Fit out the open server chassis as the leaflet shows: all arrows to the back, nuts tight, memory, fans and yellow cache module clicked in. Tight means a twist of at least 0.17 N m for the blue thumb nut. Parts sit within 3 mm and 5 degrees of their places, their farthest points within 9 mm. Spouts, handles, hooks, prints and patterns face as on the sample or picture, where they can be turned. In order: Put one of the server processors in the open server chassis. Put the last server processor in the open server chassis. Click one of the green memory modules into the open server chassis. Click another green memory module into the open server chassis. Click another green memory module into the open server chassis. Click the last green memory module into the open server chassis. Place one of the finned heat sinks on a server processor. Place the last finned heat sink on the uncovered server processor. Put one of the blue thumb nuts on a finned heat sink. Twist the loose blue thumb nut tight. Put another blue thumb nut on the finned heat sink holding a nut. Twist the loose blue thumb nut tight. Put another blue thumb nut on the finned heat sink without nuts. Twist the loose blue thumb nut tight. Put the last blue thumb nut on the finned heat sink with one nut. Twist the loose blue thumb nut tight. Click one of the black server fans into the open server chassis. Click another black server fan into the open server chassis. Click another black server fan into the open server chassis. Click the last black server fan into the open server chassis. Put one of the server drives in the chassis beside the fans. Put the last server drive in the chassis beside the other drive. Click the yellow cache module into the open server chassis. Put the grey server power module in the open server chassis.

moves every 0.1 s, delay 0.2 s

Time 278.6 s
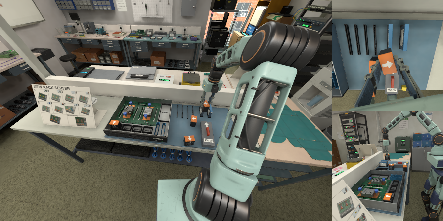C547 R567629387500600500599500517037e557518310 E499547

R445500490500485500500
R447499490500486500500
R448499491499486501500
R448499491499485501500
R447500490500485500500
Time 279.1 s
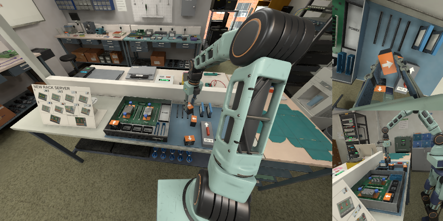C547 R538629382500600500590500544037e548514307 E499547

R447500490500485500500
R446500490500485501500
R446500490500485501500
R447500490500485501500
R447499490500485500500
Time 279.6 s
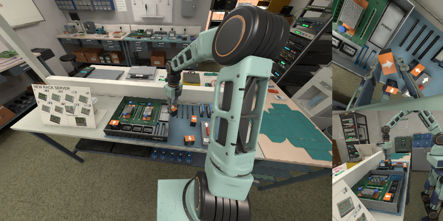C547 R510629377500600500574500567037e538513308 E499547

R448499491500486500500
R446500490500486501500
R447500490500485501500e482510511
R447500491500485501500
R447500491500485501500
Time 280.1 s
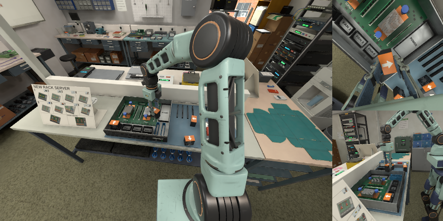C547 R480629372500600499553501585037e527516312 E499547

R447501490500485500500
R448503490501486500500
R450508491501487501500
R453513491500488501500
R460518493500491501500
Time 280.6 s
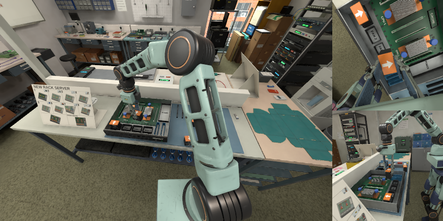C547 R452629367500600499527500596037e514524318 E499547

R468523494500495501500
R480525496
R488525498
R494519499
R498511500
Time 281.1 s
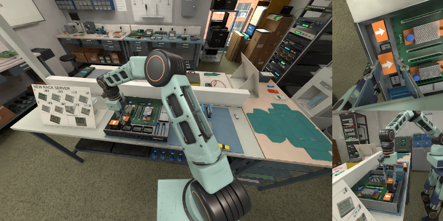C547 R432640363500600499513501599037e501535322 E499547

R500504500
R501501500500499500500
hold
hold
R500503501
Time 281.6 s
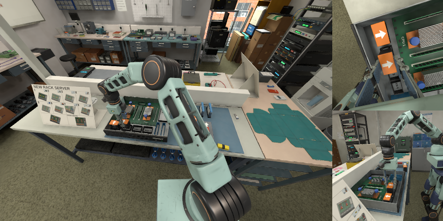C547 R431646363499600499513501599037e499538323 E499547

R499508501
R499512501
R500514500
R500514500
R500514500
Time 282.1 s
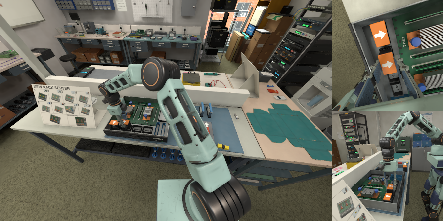C547 R430649364499600499513501599037e498540324 E499547

R500514500
R500518500
R500522500
R501525500
R501526500
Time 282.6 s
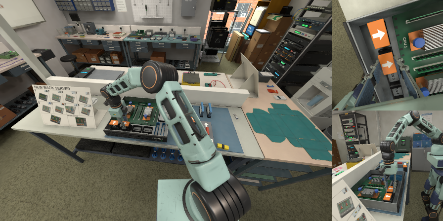C547 R430653365499600499513501599037e495542326 E499547

hold
hold
R500521500
R500517500
R500510500
R500504500e503500502
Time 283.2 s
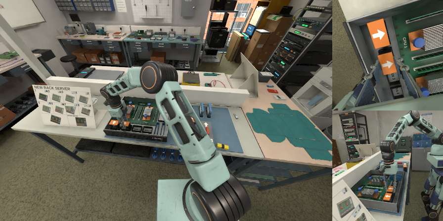C547 R429653365499600499513501599037e495543326 E499547

R500500500e503500502
R500497500
hold
hold
R500497500500500500510
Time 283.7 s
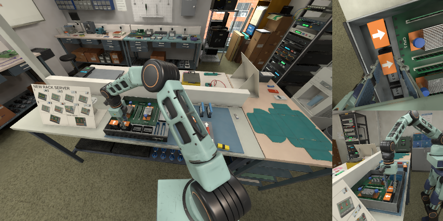C547 R431653364499600499513501599037e498541325 E499547

R500497500500500500509
hold
hold
R501498500
R501491499
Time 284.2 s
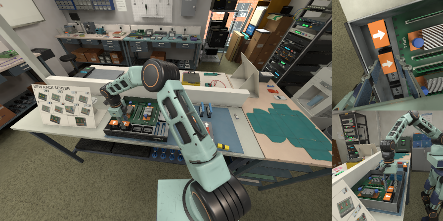C547 R430652364499600500513500599046e498541325 E499547

R503483500500501500500
R507477501500502500500
R518477501499506500508
R531481502499512500500
R541488504500517499500
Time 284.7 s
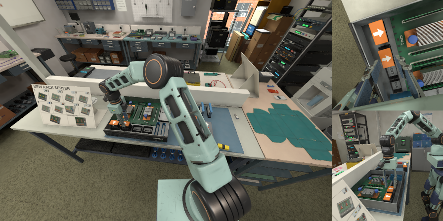C547 R433644364499600500515500599046e500537323 E499547

R546492505500519499500
R548495505500519500500
R548498505500519500500
R548499504499519500500
R547500505499519499500
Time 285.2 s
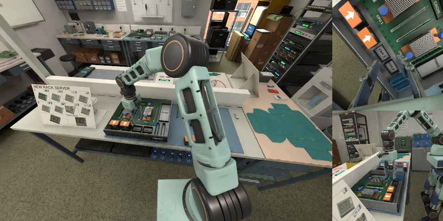C547 R456639366499600500546500589054e513525318 E499547

R548500505500519499500
R548500505500519500500
R548500504500519500500e522491493
R548500505500520499500
R547500505500519499500
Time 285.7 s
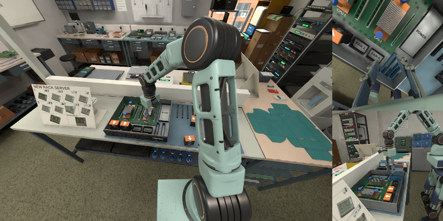C547 R482639368499600500575501567054e524517313 E499547

R547500504499519500500
R549500504499519500500
R549500505500520499500
R548500505500519499500
R548500505500519499500
